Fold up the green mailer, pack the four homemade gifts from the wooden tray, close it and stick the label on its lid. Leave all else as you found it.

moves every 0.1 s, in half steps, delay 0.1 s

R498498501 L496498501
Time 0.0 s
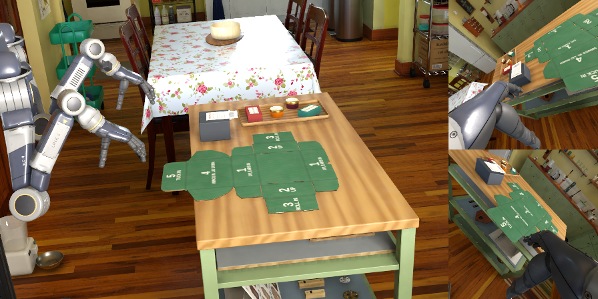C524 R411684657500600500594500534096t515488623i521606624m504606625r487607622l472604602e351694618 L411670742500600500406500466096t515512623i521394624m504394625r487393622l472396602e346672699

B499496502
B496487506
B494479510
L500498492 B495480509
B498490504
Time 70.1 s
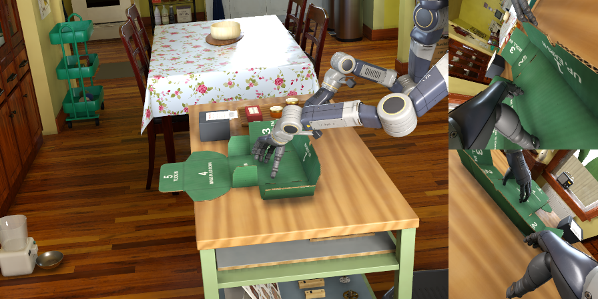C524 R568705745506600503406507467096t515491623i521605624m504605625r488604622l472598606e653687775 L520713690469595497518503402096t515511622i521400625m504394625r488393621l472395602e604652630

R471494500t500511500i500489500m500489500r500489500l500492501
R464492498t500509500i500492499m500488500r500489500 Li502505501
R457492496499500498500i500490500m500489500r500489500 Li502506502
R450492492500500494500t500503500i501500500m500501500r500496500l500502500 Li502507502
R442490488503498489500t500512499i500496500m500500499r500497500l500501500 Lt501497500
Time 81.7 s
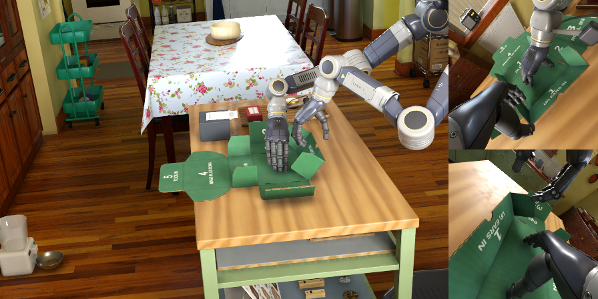C524 R532713700499600497493497400096t515488623i521605624m504607625r488606621l472604602e601656758 L555685677524597496596476484052t515487625i521420625m504420625r488419621l472417609e613657617

hold
Rt498505501
hold
hold
Rm498498502
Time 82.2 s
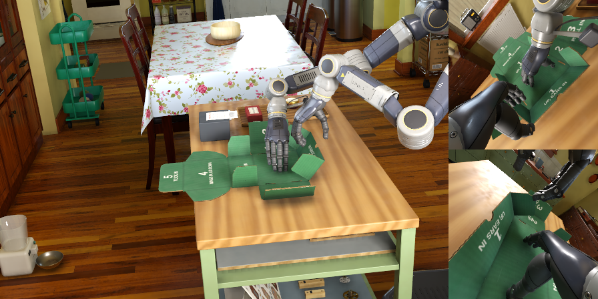C524 R532713700499600497493497400096t515487622i521605624m504607625r488606621l472604602e601656758 L555684677524597496596476484052t515487625i521420625m504420625r488419621l472417609e613657617

hold
Rm498498502
hold
hold
hold
hold
Rm498497502
hold
hold
hold
Rm498497501
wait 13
Rm498496502
hold
hold
hold
hold
Rm499496502
hold
hold
hold
hold
hold
hold
hold
Rm498496501
hold
hold
hold
Rt498506501
L493502498499506502500t500495500i500505500m500506500r500507500l501505500
L479500494496522507500m500510500r500510500
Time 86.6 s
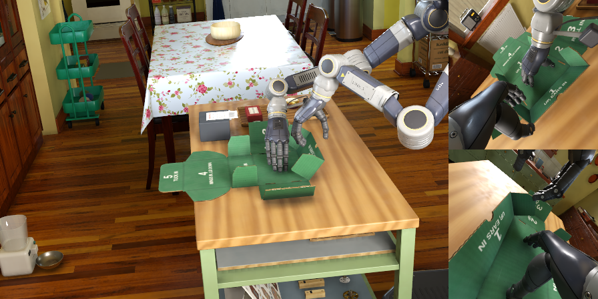C524 R532713700499600497493497400096t515487622i521605624m504607625r488606621l472604602e601656758 L555684677524597496596476484052t515487625i521420625m504420625r488419621l472418609e613657617

L463500488494546516500t500495500i500505500m500505500r500505500l500505500
Rm498495502 L442502482491572526500t500496500i500505500m500505500r500504500l500504500
L430502477486588531500t500496500i500505500l500504500e504480472
L427500474487588533500t500496500l500503500e503480474
L432500475489582533500t500495499i500503500l500502500e503486482
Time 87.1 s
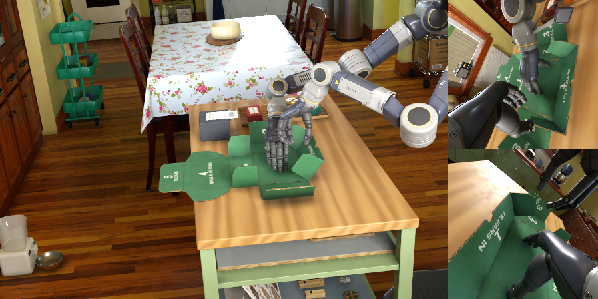C524 R532713700499600497493497400096t515488622i521605624m504607625r488606621l472604602e601656758 L540684672496598481574490433035t515479625i521429625m504429625r488429622l473426609e614654613

L437502477491574532500t500499500i500501500e502492491
L440502481493566531500t500499500e498494499
L444504481494556529500i500499500
Rm499496503 L449502484496546528500
L454502487497536526500
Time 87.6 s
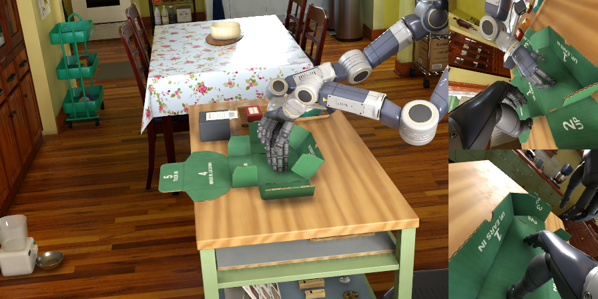C524 R532713700499600497493497400096t515488622i521605624m504606625r488606621l472604602e601656758 L522685667458590488523498403032t515477624i521430625m504430625r488429622l472427609e613651611

L459506489497526526500
L465514494499516523500
Rm498496501 L470532497501508523500
L472558496500504521500
L474574497500502515500
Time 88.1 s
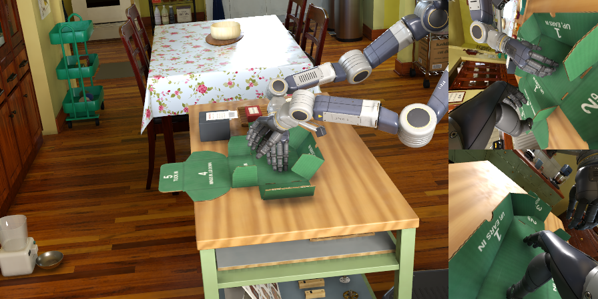C524 R532713700499600496493496400096t515488622i521605624m504606626r488606621l472604602e601656758 L511689665437578496506500400032t515477624i521430625m504430625r488429622l472427609e613654615

L470564499500500508500
L470546499
L477526499
Rm498497501 L484514501
L490506501
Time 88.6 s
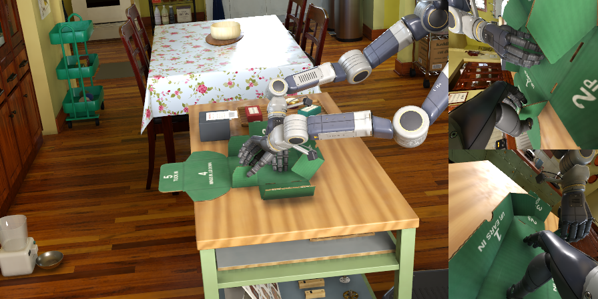C524 R532713700499600496493496400096t515488622i521605624m504606626r488606621l472604602e601656758 L504702664433574496505500400032t515477624i521430625m504430625r488429622l472427609e611658622

L496502499
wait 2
L499502498
hold
Lt500495500i500506500
Lt501483499i501510499
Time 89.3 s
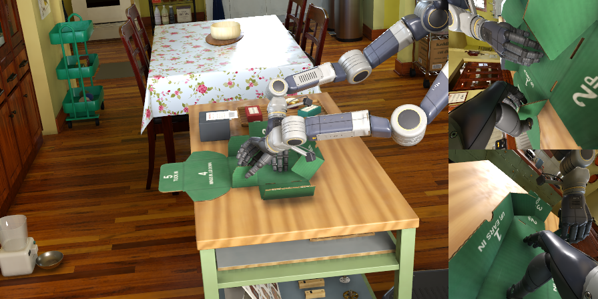C524 R532713700499600497493497400096t515488622i521605624m504606625r488606621l472604602e601656758 L503703664433574496505500400032t515477624i521430625m504430625r488429622l472427609e610658624

Rt499505502 Lt504473492i501513496
Lt504472490i500513496
Lt505474488i499512495
Rt499505501 Lt504476486i499512495
Rt499505500 Lt504474482
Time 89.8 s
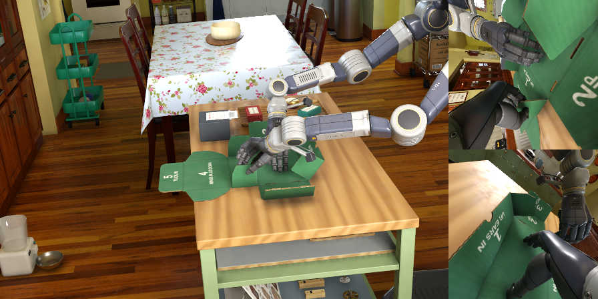C524 R532713700499600496493496400096t515488623i521605624m504605625r488606621l472604602e601656758 L503703664433574496505500400003t518453620i522440624m504430625r488429622l472427609e610658624

Rm499498502 Lt504476483
L500500500t504479485i498517493
Lt504482487
Rt499504501m498497502 Lt504483488
hold
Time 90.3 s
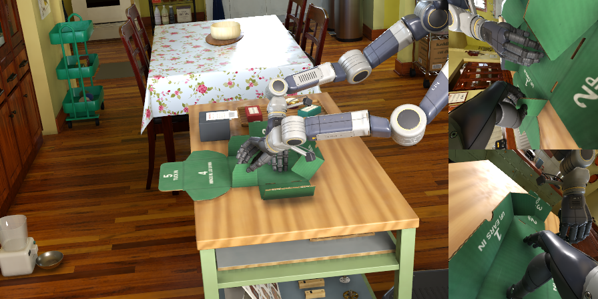C524 R532713700499600497493497400096t515489622i521605624m504607625r488606621l472604602e601656758 L503703665433574497505500400000t519447617i524436624m504430625r488429622l472427609e610658624

hold
Rm498498501
R503528503504504501500 L505498496499500498500
R501536504506510505500 L514492492e507496481
R501540504506512507500 L524488491499500496500
R502540506505510503500 L530490495
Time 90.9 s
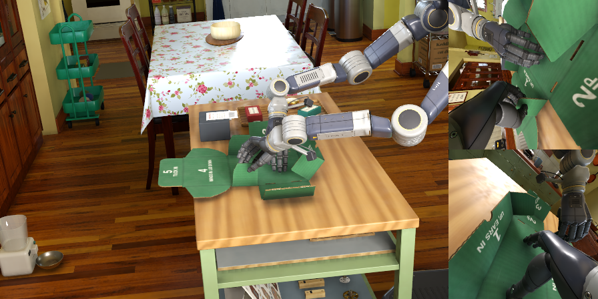C524 R532713700496600497490496401096t515487622i521605624m506606625r488606621l472604602e602657759 L504702664434575497505500400000t519447617i524436624m504430625r488429622l472427609e611657622

Rm496498502 L532492501501500496500
Rm495497502 L535494504500502494500
L539498505500502492500
R506540507 L540502507501500489500
L540506507502500487500
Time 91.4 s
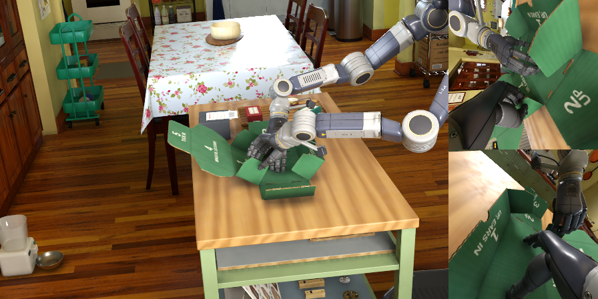C524 R531714700494600498487497401096t516486622i522605624m504608625r488606621l472604602e603659760 L512700663437577496506500400000t520447617i523435625m504430625r488429622l472427609e616660616

L536512508504502486500
Rm497495502 L534518509508502485500
Rm498495502 L531522507509502483500
Rm499494503 L525524507510504484500
Rt498507502 L521526508511504486500
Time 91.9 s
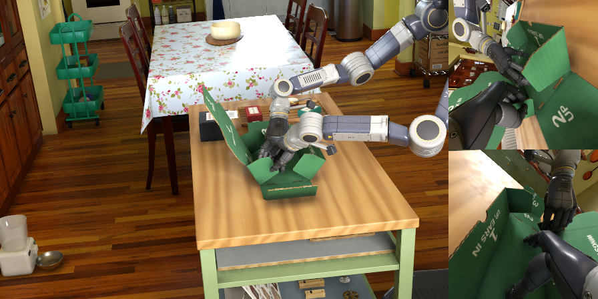C524 R531714699494600498487497401096t516486622i522605624m502608625r488606621l472604602e603659760 L521704664446584500506504400000t520446616i523435625m504430625r488429622l472427609e620663615

R507538508503498495500m500493503 L517526509511502486500
R509532508504494493500t497507501 L513526509511502488500
R509528510503492491500 L510522505508502493500
R511526507503492491500m501493502
R512524507504492493500t495506501m502492502
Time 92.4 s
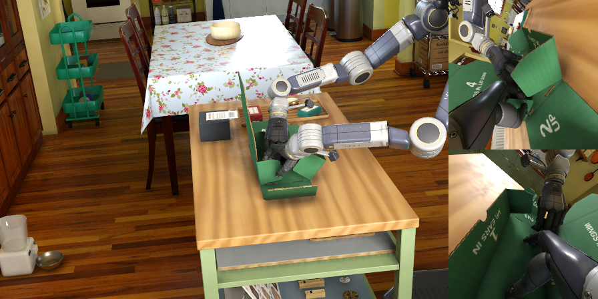C524 R531713700496600497489497401096t517487622i522605624m500609625r488606621l472604602e602657759 L524709665453588509506514401000t521445615i523435625m504430625r488429622l472427609e621665617

Rt494505501m503491502
R512524505503494495500m505490502
Rt494505501m504490502 L506506505499502498500
Rt494506501m504491502
Rt493506501m505491502
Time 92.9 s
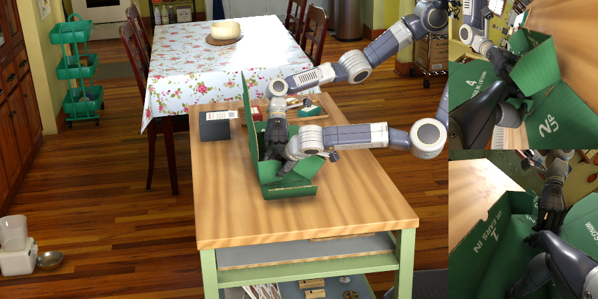C524 R532713699498600497492496400096t517487622i522605624m501607625r487606621l472604602e601656758 L524710665453588510506514401000t521445615i523435625m504430625r488429622l472427609e621665617

hold
Rm505492502
hold
Rt493506500
R508512506m502494502
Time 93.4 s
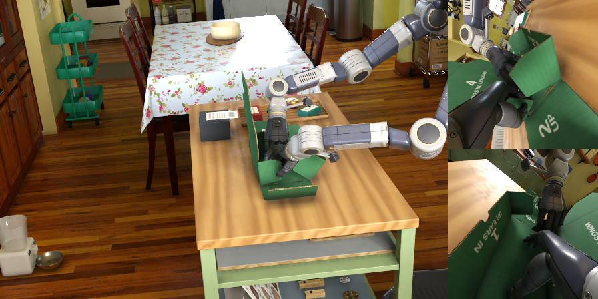C524 R532713700499600496492496400096t516487622i522605624m505605625r488606621l472604602e601656758 L524710665453588510506515401000t521445615i523435625m504430625r488429622l472427609e621665617

R508498506
R512468505503496497500t495504501m501495502
R514434506504494499500t503498501m501496501e492486523
R518406505502496506500t506496501m499504499
R527398506502498512500t506495500m498506498
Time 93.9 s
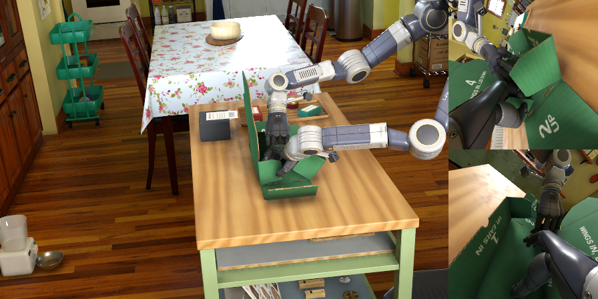C524 R533707700500600498495498400095t509493623i522605624m506600627r488606621l472604602e601655761 L524710666453588510506515401000t521445615i523435625m504430625r488429622l472427609e621665617

R548422506503500516500
R570456504501498516500
R606488497500494515500t501500500
R636506488502490514500e574566536
R640518485501488510500
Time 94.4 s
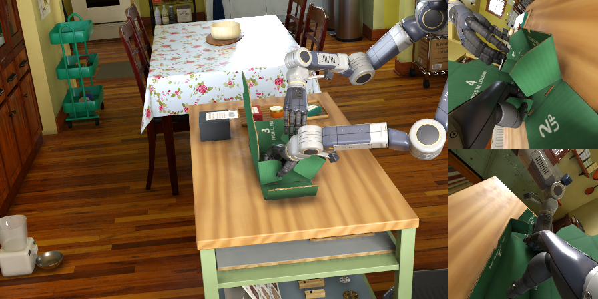C524 R549690701485599499497499400096t515488623i522605624m504606625r488606621l471604602e610665773 L524710666453588510506515401000t521445615i523435625m504430625r488429622l472427609e621665617

R612530489500490506500
R575550492501494504500
R539578497
R515584500
R500552500
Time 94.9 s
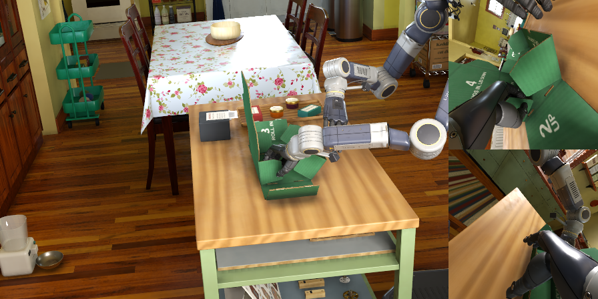C524 R574701699479598499504500400096t515488623i522605624m504606625r488606621l471604602e630679776 L524710666453588510506515401000t521445615i523435625m504430625r488429622l472427609e621665617

R483518499
R460498498 L505506503499500502500e503500497
R445490498 L507508502500498508500e515510495
R443482496 L509510502503496516500
R453482496 L511510501504496520500
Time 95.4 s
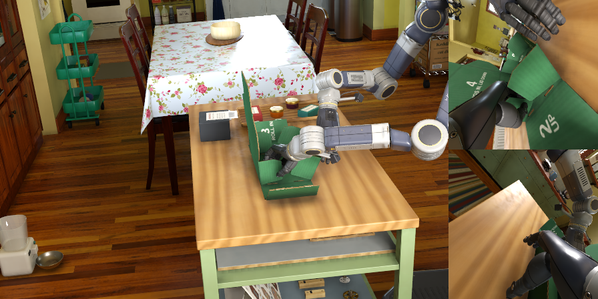C524 R567708698479598499504500400096t515488623i522605624m504606625r488606621l472604602e627678775 L525710666450586511506515401000t521445615i523435625m504430625r488429622l472427609e623666616

R476490497 L511510503505494524500
L511510503505494524500
R502498501l499501499 L511508501504496520500
L509508503502498512500
L507510502498498509500
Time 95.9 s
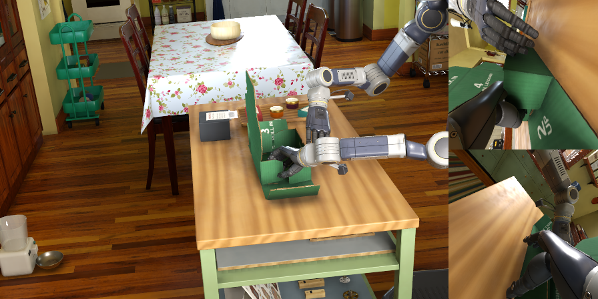C524 R560705697479598499504500400096t515488623i522605624m504606625r488606621l472604603e621674774 L526710666434574512507522403000t520444615i523435625m504430625r488429622l472427609e634675618

hold
Rl499502499
hold
Rl499503498
Rl499503498
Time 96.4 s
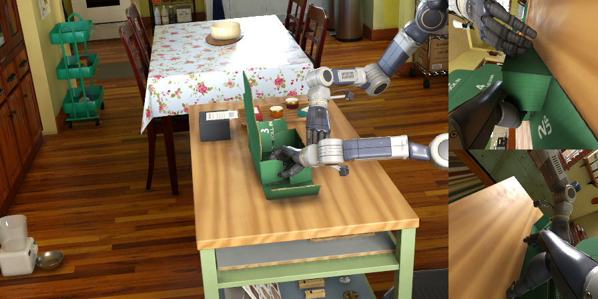C524 R560705697479598499504500400096t515488623i522605624m504606625r488606621l472603603e621674774 L526710665432572511508523403000t520444615i524435625m504430625r488429622l472427609e635676618

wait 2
R502498501
Rl499504498
R502498501l499503498
Rl500501500
hold
R502500501
R513488502
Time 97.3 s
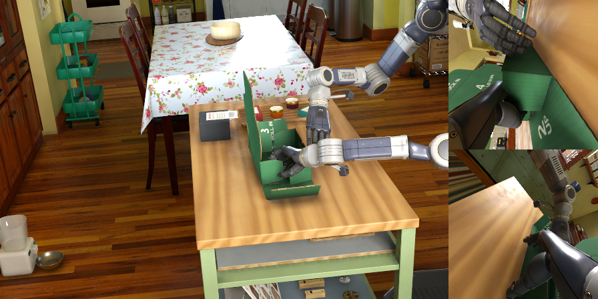C524 R560705698479598499504500400096t515488623i522605624m504606625r488606621l472605602e621674774 L526710665432572511508523403000t520444615i524435625m504430625r488429622l472427609e635676618

R526472503500498500500
R535454506500496500500e500494515
R539438511
R517436522496500501500
R485444532492504502500
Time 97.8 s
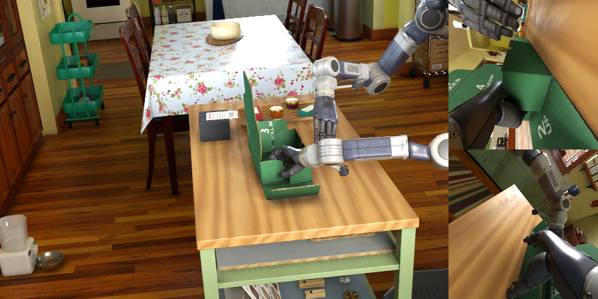C524 R567696699479598499506500400096t515488623i522605624m504606625r488606621l472603603e622674777 L526710665432572511508523403000t520444615i524435625m504430625r488429622l472427609e635676618

R449450553485510505500
R426452573476516509500
R410458590471520513500
R401466601467522514500
R405474606464522513500
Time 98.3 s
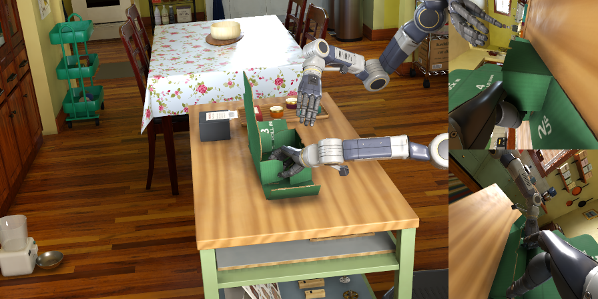C524 R552682715471594484495482402096t515488623i522605624m504606625r488606621l472603603e624673782 L526710665432572511508523403000t520444615i524435625m504430625r488429622l472427609e635676618

R413484606466520512500
R425500610468518512500e503494516
R435518616467518510500e500494515
R444536613467516508500e495494506
R455554599469514507500e485490500
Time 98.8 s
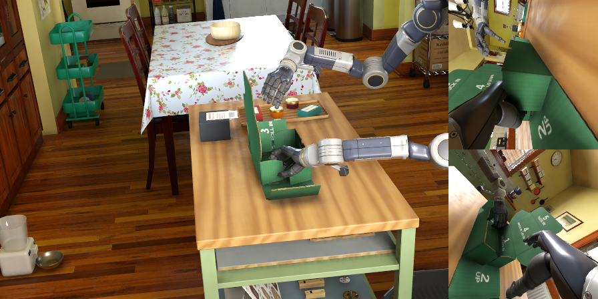C524 R528679745457581461481450415096t515488623i522605624m504606625r488606621l472603603e625672787 L526710665432572511508523403000t520444615i524435625m504430625r488429622l472427609e635676618

R473564563475510508500e486492496 L505512503
R492568521483504505500
R503560495490500503500
R504544486
R505526488
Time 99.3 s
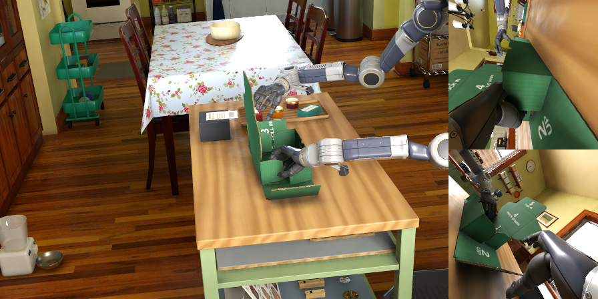C524 R521695758449569448479432430096t515488623i522605624m504606625r488606621l472603603e622671785 L526710666432572511508523403000t520444615i524435625m504430625r488429622l472427609e635676618

R502514493
hold
R501500498
hold
hold
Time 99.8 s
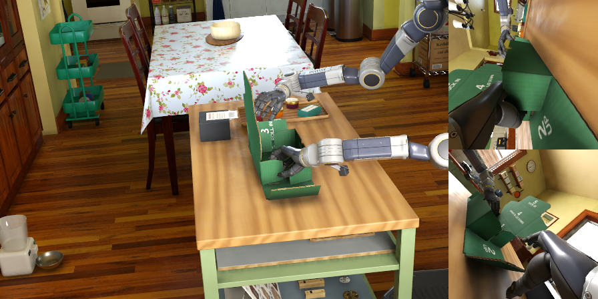C524 R522699756449569448479432430096t515488623i522605624m504606625r488606621l472603603e622671783 L526710666432572511508523403000t520444615i524435625m504430625r488429622l472427609e635676618

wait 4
R501498498
hold
hold
hold
R503506489498500501500
R505514475498496501500
R506520458498494501500
R505518448496492501500
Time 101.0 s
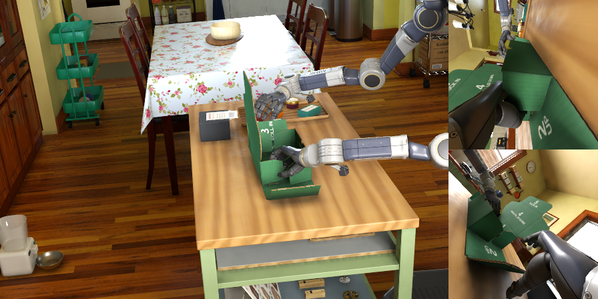C524 R522701754450568447480431430096t515488623i522605624m504606625r488606621l472603603e622672782 L526710666432572511508523403000t520444615i524435625m504430625r488429622l472427609e635676618

R507512446496490501500
R506502450496490501500
R505500461496494501500
R505496474496496501500
R504484484
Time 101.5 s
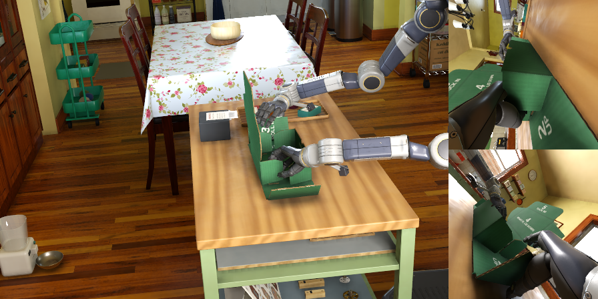C524 R523703741454566441486429431096t515488623i522605624m504606625r488606621l472603603e620672777 L526710666432572511508523403000t520444615i524435625m504430625r488429622l472427609e635676618

R503470489499498502500
R502458485
R502448479501498502500
R503446470497496503500t502504502e503502503
R503450461491496505500t502507502e499502498
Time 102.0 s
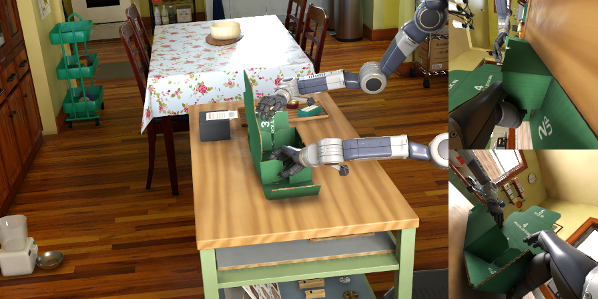C524 R523695737454565440489428431096t513483621i522605624m504606625r488606621l472603603e621673777 L526710666432572511508523403000t520444615i523435625m504430625r488429622l472427609e635676618

R505462455487496504500t504509504e500504485
R506472450483498505500t504510504e501506477
R505484455481498506500t504509504e501508477 L505512503
R504498457481498506500t506508503e499508475
R501506462483498505500e497504478
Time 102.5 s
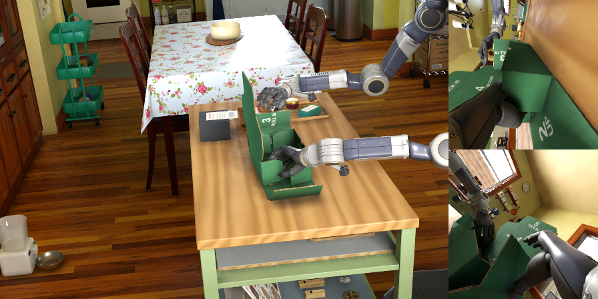C524 R524684726453555432494421440096t512488623i522605624m504606625r488606621l472603603e622675774 L526710665432572511508522403000t520444615i523435625m504430625r488429622l472427609e635676619

R501502470487500504500t504503501
R503502482
Rt503500500
R501500498t502498500
Rt500498500
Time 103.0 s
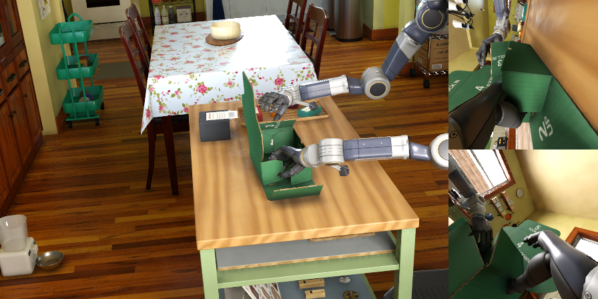C524 R524685720452548427497415447096t517492624i522605624m504606625r488606621l472603603e622676770 L526710665432572511508523403000t520444615i523435625m504430625r488429622l472427609e635676618

Rt499498500
R502500499
Rt499499500
Rt500499500
Ri500503499m499490501r500493501l499493504
